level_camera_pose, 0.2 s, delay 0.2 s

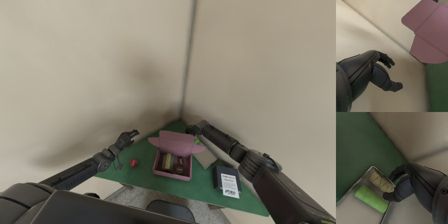R 164 709 423, 20 98 -8, -53 17 83, 38, tips 12 14 104, 20 64 105, 5 65 105, -9 34 55, -18 33 50. L -195 589 341, 36 64 68, -48 75 -45, 50, tips 13 -8 104, 20 -70 105, 6 -71 105, -8 -34 55, -18 -33 50. Base. Camera 770, 0 73 68, 100 0 0
R541677356520598492447517583038t500500500i500500500m500500500r500500500l500500500 L451647335536564568452575455050t500500500i500500500m500500500r500500500l500500500 B500500500

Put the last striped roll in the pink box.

R541685355520598492446517582038i500499500m500500499l501500499
